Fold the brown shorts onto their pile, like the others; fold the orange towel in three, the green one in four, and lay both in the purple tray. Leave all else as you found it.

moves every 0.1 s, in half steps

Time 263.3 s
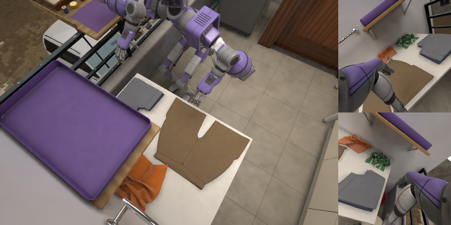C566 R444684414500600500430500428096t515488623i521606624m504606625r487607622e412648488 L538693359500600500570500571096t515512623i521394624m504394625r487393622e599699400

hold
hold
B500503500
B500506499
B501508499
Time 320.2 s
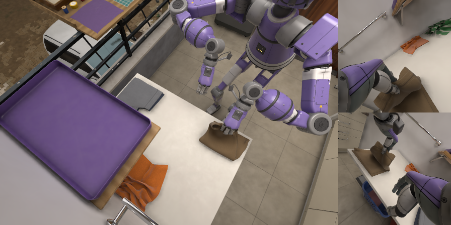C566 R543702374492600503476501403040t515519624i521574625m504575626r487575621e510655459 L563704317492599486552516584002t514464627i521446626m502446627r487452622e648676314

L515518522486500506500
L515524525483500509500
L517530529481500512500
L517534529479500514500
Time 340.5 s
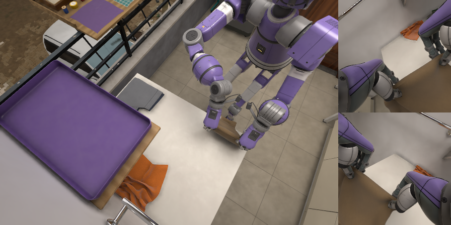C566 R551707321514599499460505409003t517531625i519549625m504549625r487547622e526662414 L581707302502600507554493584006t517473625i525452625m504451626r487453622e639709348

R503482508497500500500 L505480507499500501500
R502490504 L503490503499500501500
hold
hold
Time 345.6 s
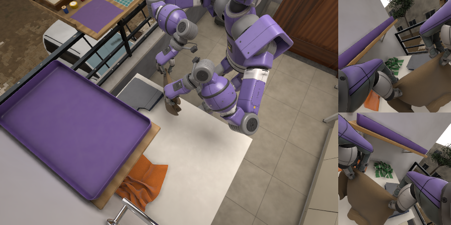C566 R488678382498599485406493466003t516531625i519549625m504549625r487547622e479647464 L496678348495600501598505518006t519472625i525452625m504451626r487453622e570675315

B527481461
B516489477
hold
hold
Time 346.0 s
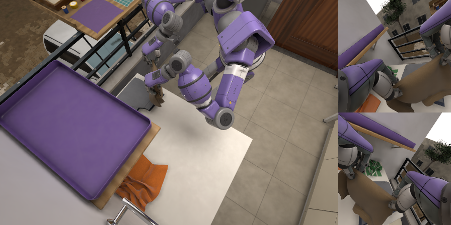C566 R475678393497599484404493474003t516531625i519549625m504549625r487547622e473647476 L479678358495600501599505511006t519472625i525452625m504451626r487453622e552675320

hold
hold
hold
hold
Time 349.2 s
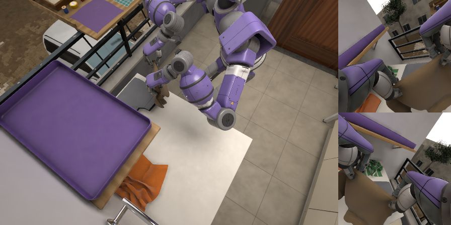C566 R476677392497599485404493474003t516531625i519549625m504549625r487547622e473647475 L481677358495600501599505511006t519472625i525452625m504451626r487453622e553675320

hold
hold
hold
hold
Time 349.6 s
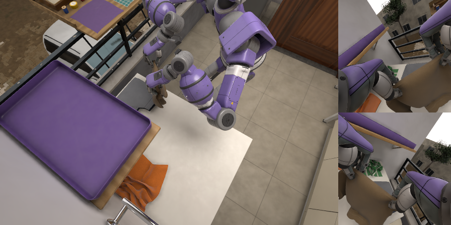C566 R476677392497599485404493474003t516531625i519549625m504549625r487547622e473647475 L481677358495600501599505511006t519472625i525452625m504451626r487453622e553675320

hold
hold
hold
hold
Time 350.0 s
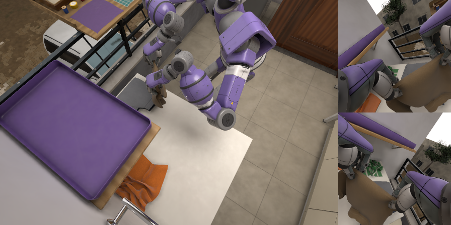C566 R476677392497599485404493474003t516531625i519549625m504549625r487547622e473647475 L481677358495600501599505511006t519472625i525452625m504451626r487453622e553675320

hold
hold
hold
hold
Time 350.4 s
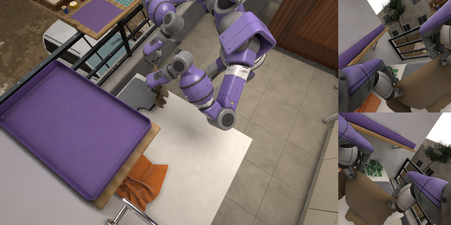C566 R476677392497599485404493474003t516531625i519549625m504549625r487547622e473647475 L481677358495600501599505511006t519472625i525452625m504451626r487453622e553675320

hold
hold
hold
hold
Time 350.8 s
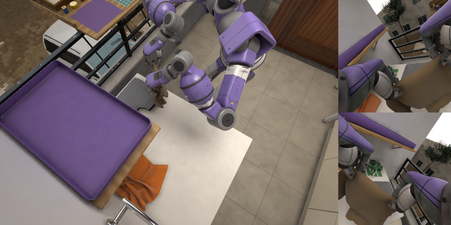C566 R476677392497599485404493474003t516531625i519549625m504549625r487547622e473647475 L481677358495600501599505511006t519472625i525452625m504451626r487453622e553675320

hold
R503500497500504500500 L496500496500504500500
R504500493499508501500e499484486 L492500490499508501500
R506500487499512501500e500476476 L488500484499514501500
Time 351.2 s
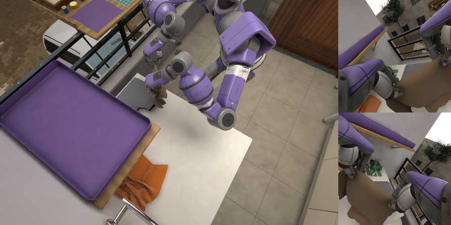C566 R477678392496599485403493476003t516531625i519549625m504549625r487547622e473646473 L480677357495600501600505508006t519472625i525452625m504451626r487453622e553675319

R508500483497516503500e503476467 L485500481499520501500
R512502478497520503500e505474456 L480502477497524503500
R512502475497522503500e507470450 L478504477497526503500
R512504475497524503500e510468447 L478504477499528504500
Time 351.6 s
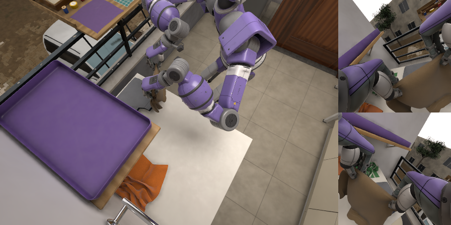C566 R479678388493598484401491488003t516531625i519549625m504549625r487547622e474640465 L477678353493600500600507494006t519472625i525452625m504451626r487453622e555675318

R512504475497524503500e512464451 L476502479499526504500
R512504475497524503500e516470447 L479506481497526503500
R513504474499524504500e520472442 L478506483499528501500
R516510474500526503500e523474442 L479510484500528503500
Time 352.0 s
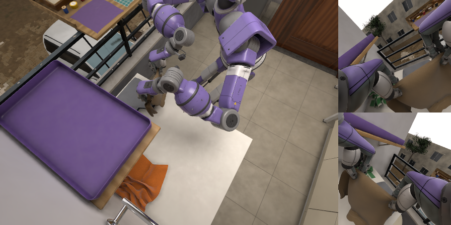C566 R481679382487598484401488508003t516531625i519549625m504549625r487547622e477634454 L471679348492600501596508472005t519472625i525452625m504451626r487453622e555674318

R516512471500528503500e525474442 L478512486500528503500
R514516472499528501500e526492445 L478518488501528501500
R512518475500526500500 L478518491501528501500
R505520486500522500500 L479520497500522500500
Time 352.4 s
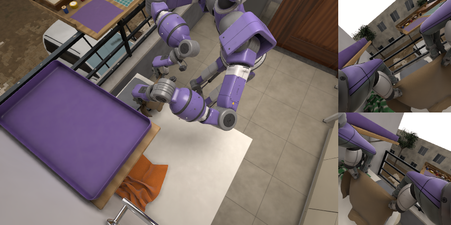C566 R484682376483598487405487527003t516531625i519549625m504549625r487547622e483632442 L467682346491600503588510453005t519472625i525452625m504451626r487453622e553675319

R497524494499516499500 L478524504499516499500
R485526505498508496500 L476526511497510497500
R477526514498502496500 L475524513497504497500
R473526518498500496500 L475524515496500496500
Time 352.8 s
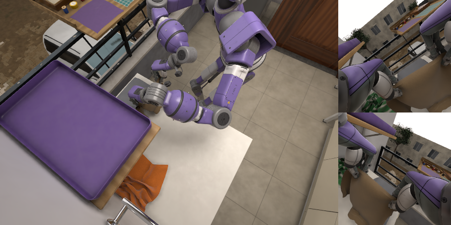C566 R481688377484598488407489535003t516531625i519549625m504549625r487547622e482636442 L462688347493600503584508446005t519472625i525452625m504451626r487453622e548676322

R473524518497500494500 L475524515497498494500
R473524518497500494500 L474524517497500494500
R471524520497500494500 L473524518496500496500
R473522518498500493500 L474522517496500496500
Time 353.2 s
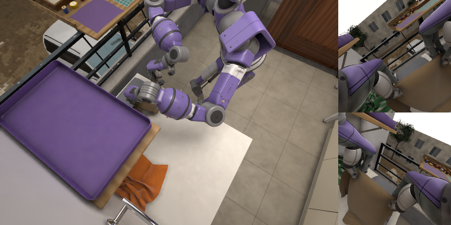C566 R475693380487598486406493535003t516531625i519549625m504549625r487547622e479639448 L457693351496600500584503446005t519472625i525452625m504451626r487453622e542678325

R478518515 L477518514
R484512512500500497500 L482514511497500497500
R489510509499500499500 L488508508
R493504505499500499500
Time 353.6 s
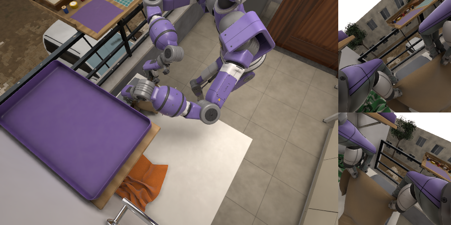C566 R472696383490598485406496535003t516531625i519549625m504549625r487547622e478641452 L453696353499600498584500446005t519472625i525452625m504451626r487453622e538678328

L499502501
hold
hold
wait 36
R497504503 L496502502
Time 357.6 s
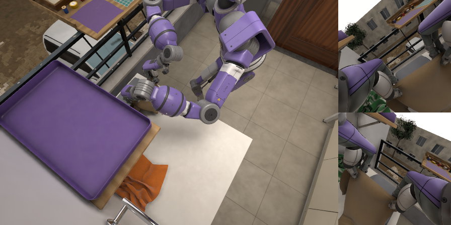C566 R471696383491598485406496535003t516531625i519549625m504549625r487547622e477641453 L452696354498600498584500446005t519472625i525452625m504451626r487453622e538678328

R493506505e497496506 L493506505500500497500
R489510509500500497500e496498510 L488510508
R484512512498500496500 L485512511498500496500
R479516514498500496500 L479514514
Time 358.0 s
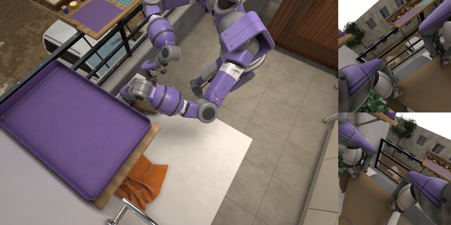C566 R469698385492599485406498535003t516531625i519549625m504549625r487547622e477641455 L450698355500600498584498447005t519472625i525452625m504451626r487453622e536678330

R478518515498500496500 L478518515497500497500
R478520515498500496500 L477520514497500497500
R478522515498500496500 L478522515498502496500
R478522515498500496500 L478520515497500494500
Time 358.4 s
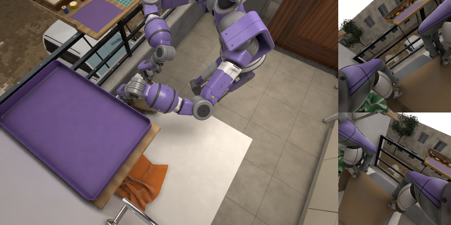C566 R464702388495599484406501535003t516531625i519549625m504549625r487547622e475643459 L446703358503600496584495446005t519472625i525452625m504451626r487453622e531679334

R478520515497500494500 L478520512496500496500t499472491
R479520514497500494500 L479522514496500496500
R479522514498500496500 L479520514496500496500
R479522514498500496500 L478520515497500494500
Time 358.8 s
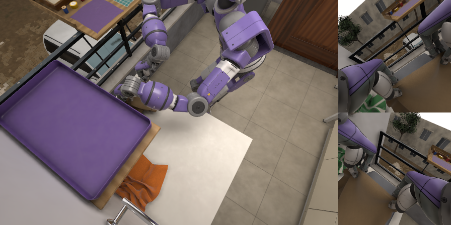C566 R461706390499598482406505534003t516531625i519549625m504548625r487547622e474646464 L442706361506600494584491447005t518472626i525452625m504451626r487453622e526678338

R478522515497502494500 L478522512497500494500t499472490
R481520515497500494500e497502519 L481520512
R484518512498500496500e498502514 L484518512497500497500
R488512508500500497500 L488514508
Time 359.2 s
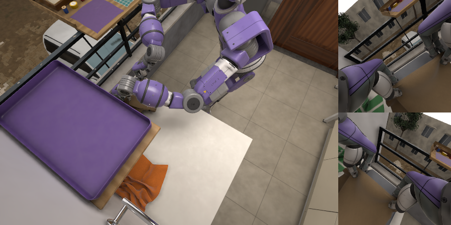C566 R456711393502598480407509535003t516531625i519549625m504548625r487547622e474647468 L437711364510599491584487447005t518472626i525452625m504451626r487453622e522678342

R493510505500500497500 L490508505499500499500
L496504502
R499500501
hold
hold
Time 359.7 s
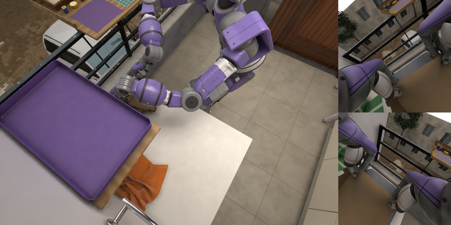C566 R455712394504598480407510535003t516531625i519549625m504548625r487547622e474648468 L436712364510599491584486447005t518472626i525452625m504451626r487453622e521678343

hold
hold
L500500500
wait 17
R497504503 L497502500
R496506504499500499500 L494506503500500497500
R490510508498500496500 L490510508498500496500
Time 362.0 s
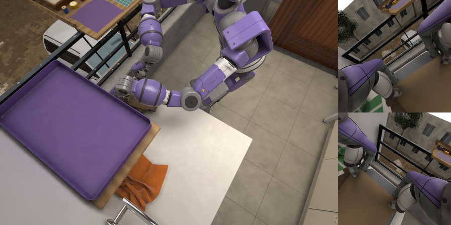C566 R454713394504598480407511534003t516531625i519549625m504548625r487547622e474648469 L435713365511599491584485447005t518472626i525452625m504451626r487453622e520678344

R486512509 L488512508
R485514511498500496500 L485514511497500497500
R485516511498500496500 L483516509496500496500
R484518512498500496500 L482516511497500494500
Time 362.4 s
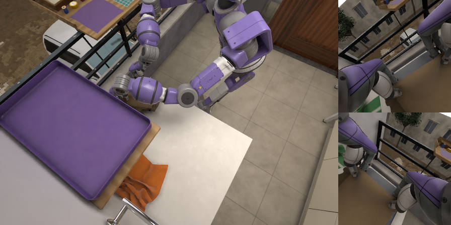C566 R451716396507598479407514534003t516531625i519549625m504548625r487547622e474650471 L432717367514598488583482447005t518472626i525452625m504451626r487453622e517676348

R484518512497500494500 L482518511498500496500
R484518512497500494500 L482518511498502496500
R484518512497500494500 L482518511496500496500
R484518512498500493500 L482516511494500495500
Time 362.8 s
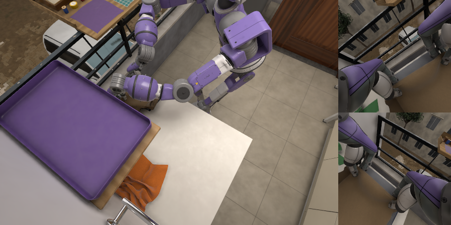C566 R448720399511597477408519534003t516531625i519549625m504548625r487547622e474652474 L429720369518598486582478448005t518472625i525452625m504451626r487453622e512674353

R481518512498502493500 L484518512495500493500
R484516512497502494500 L485516511497500494500
R489514509498500496500 L488514508498500496500
R492510506498500496500 L489510506497500497500
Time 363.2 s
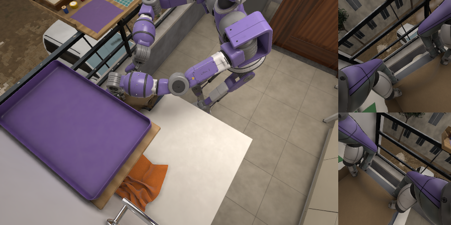C566 R445723400515596476409523534003t516531625i519549625m504548625r487547622e474654476 L426723371522596485581473448005t518472625i525452625m504451626r487453622e508670359

R493508505 L493508505
hold
R497502503
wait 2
R497502503 L497502503
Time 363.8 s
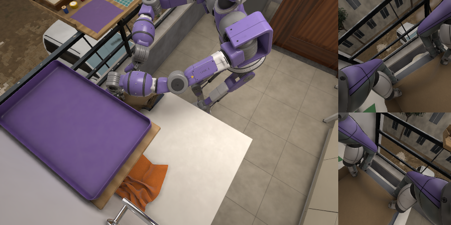C566 R444724401516596475409524534003t516531625i519549625m504548625r487547622e474655477 L426724371522596484581473449005t518471625i525452625m504451626r487453622e506670361

R496502504 L496502504
R496502507501500501500 L495502506501500501500
R495504509503500503500e499492504 L495504509
R496504510502500504500 L495504509503500503500
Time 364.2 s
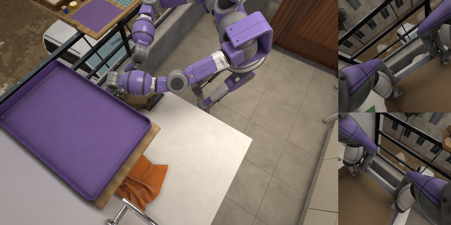C566 R444724402515596476409523534003t516531625i519549625m504549626r487547622e474654477 L425724373521596484581473448005t517471625i525452625m504451626r487453622e506669362

R496504510 L495504509
R495504509501500501500 L496504507502500504500
R496504507501500501500 L496504507
hold
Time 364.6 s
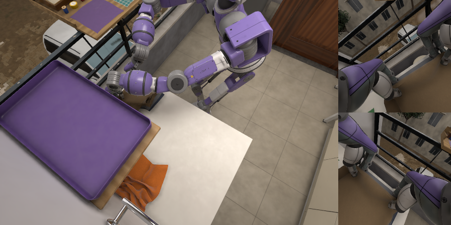C566 R443725403513596476409521534003t516531625i519549625m504549626r487547622e474654478 L424724374519597485582476448005t517472625i525452625m504452626r487453622e506670362

hold
hold
R496504504502500504500t501525492m501493497r500501500 L496504502503500503500t501473491i494512495m500507496r500499500
R492504506503500508500t500514496i501498499m500503499r499509501 L493504505506500505500t499484495i496502499m500497499r499491501
R489502509506500511500t499498499i502516501m500517500r498521501 L489502506509502511500t499500498i499486501m500483500r499481501
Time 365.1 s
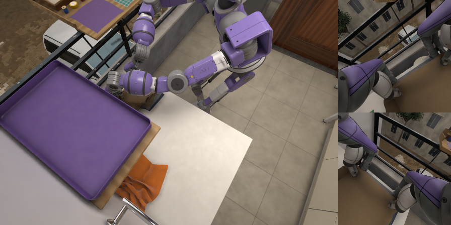C566 R442725404511597477408518534004t516530625i519550625m504550626r487549622e474654479 L423724375518598487582478448006t516471625i519449626m503451626r487451622e506671362

R488498511508500515500t499488499i502523501m500525499r499523501 L486500506509500514500t499510499i502478500m500474499r500472501
R489490509507498519500t498486500i501522500m500523500r501515500 L488492508511500518500t499513500i500477499m500478499r500480500
R492482506507498519500t498486500i501517498m500513500r502509499 L492484506511500518500t499512500i499482498r501489499
R497476503505498515500t499491500i500507499m500504500r501506499 L497478503509498514500t500508499i500493499m500496500r501496499
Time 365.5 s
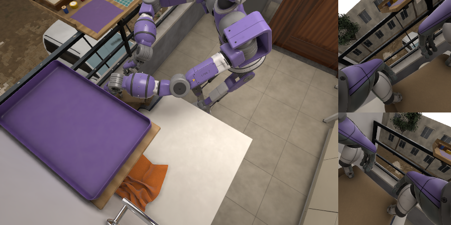C566 R439724406500598481406507535038t515520624i521572626m504574626r487570622e474653478 L421723377508599493584490446039t515480624i521427626m504426625r487426623e510675359

R500474500503498511500t500498500i500501499 L501474501508498510500t500501500i500499500
R501474501503498508500t500502500r500503500 L503474500506498508500t500498500
R501474501503498508500t500504500e497480497 L506474500505498507500i500502500
R504474501503496506500 L508474500503496506500i500501500
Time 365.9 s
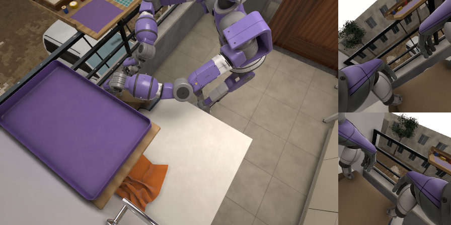C566 R439717407492598484406497533043t515517624i521575625m504576626r487576622e473650478 L421717377500600498585499448043t515483624i521424625m504424625r488424622e513677355

R506476500502496504500 L511476497502494504500
R508476500502496504500 L513476495502494504500
R510478498502496504500 L515478495503496503500
R513480495500494503500 L518482495501496501500
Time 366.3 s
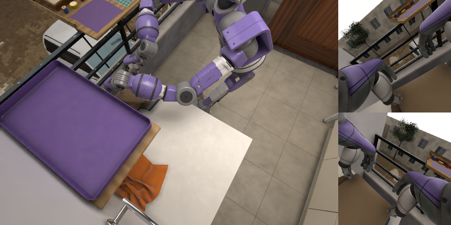C566 R441712407489598485405494530042t515518624i521575625m504576626r487576622e473647479 L423712376496600500587503451043t515482624i521425625m504424625r488424622e516679351

R513482495501494501500 L518482492501496501500
R515482495501496501500 L519482493503496503500
R517484494500496503500 L521484492503496503500
R517488494500496503500 L521488492500496503500
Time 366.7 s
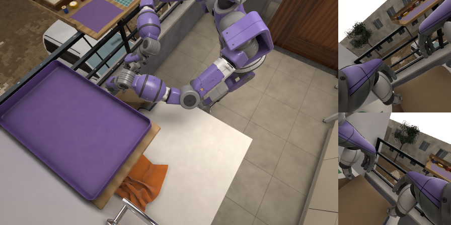C566 R444708406488598485404492527042t515518624i521575625m504576626r487576622e473645479 L427708375495600501588505454043t515482624i521425625m504424625r488424622e520681348

R515488495502496504500 L522488490500496503500
R515488495501496501500 L521490492501496501500
R514492494501496501500 L517490491
R511494497 L513494495500498500500e511498485
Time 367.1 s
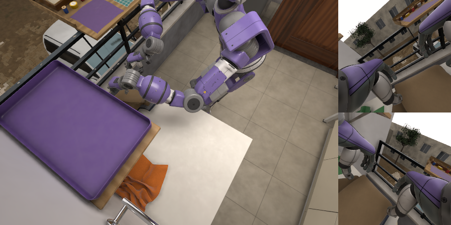C566 R447706404486598486403490524042t515518624i521575625m504576626r487576622e473644479 L432706373493600501590507456043t515482624i521425625m504424625r488424622e524683344

R507496498 L508498497500498500500
L504498498
R501500499
hold
hold
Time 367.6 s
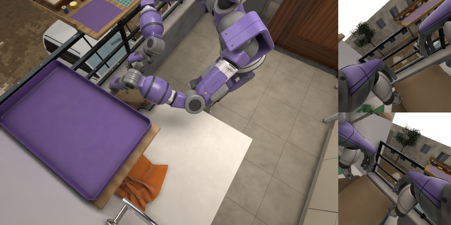C566 R448706404486598486403490523042t515518624i521575625m504576626r487576622e473644478 L433706373493600501590507457043t515482624i521425625m504424625r488424622e525682343

hold
hold
hold
L503500500
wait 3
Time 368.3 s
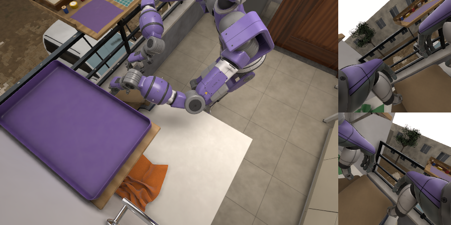C566 R448706404486598486403490523042t515518624i521575625m504576626r487576622e473644478 L433706373493600501590507457043t515482624i521425625m504424625r488424622e525683343

R500500508500496500500e500490508 L506500505500496500500
R501500517501490501500 L513500509500494500500
R501498528503484500500 L523500516500490500500
R503500535504480498500 L532502521501486499500
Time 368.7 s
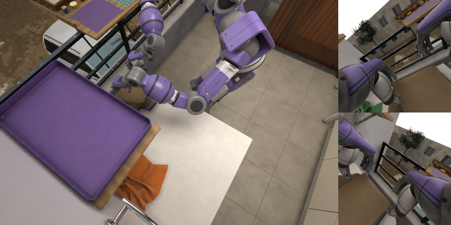C566 R448705408487598486402489515042t515518624i521575625m504576626r487576622e473642483 L437706375493600501592507462043t515482624i521425625m504424625r488424622e527684342

R504500544506478497500 L538500526501482499500
R503500551507474498500 L543500530501480499500
R504500552507472498500 L544500532501480499500
R504500552507472498500e516482569 L545500530501480499500
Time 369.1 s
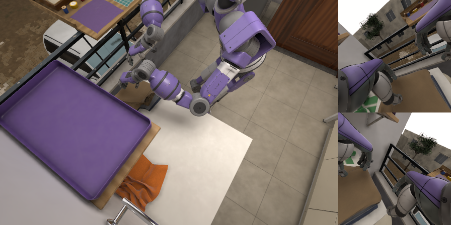C566 R449706419491599489401490496042t515518624i521575625m504576626r487576622e475640496 L446706381494600501597506476043t515482624i521425625m504424625r488424622e532689342

R504500552506472497500e520480570 L545502530501478499500
R504498552506472497500 L545500530500478500500
R504500552507472498500 L544500532499480499500
R505502551507472498500 L544502532500480497500
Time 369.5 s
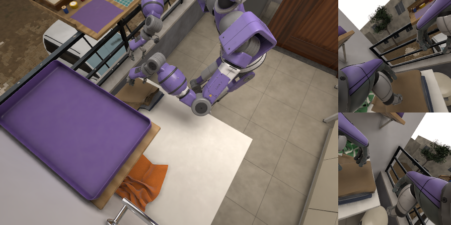C566 R450706430494600492404492475042t515518624i521575625m504576626r487576622e479637511 L455706388494600500599506492043t515482624i521425625m504424625r488424622e535693344

R504500547504474498500 L541502529501482499500
R502498540504480498500 L535500524501484499500
R502500531504484498500 L526500519500488497500
R502500521504488498500 L516500512499492499500
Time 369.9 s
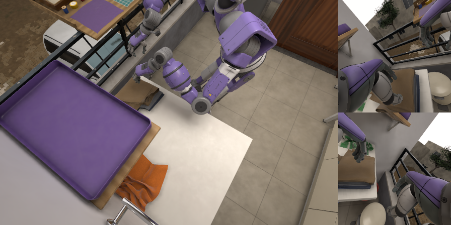C566 R451706438496600494408494461042t515518624i521575625m504576626r487576622e485636521 L462706392495600500600505502043t515482624i521425625m504424625r488424622e537696348

R501500511 L509500505
hold
L500500500501500499500
L500500500
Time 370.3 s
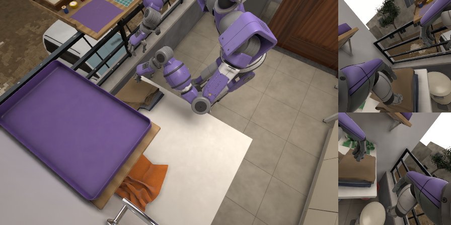C566 R451705439497600495409495459042t515518624i521575625m504576626r487576622e486635523 L463706393495600500600505504043t515482624i521425625m504424625r488424622e537697348

B500500501
B500501506
B500502516
B501504529
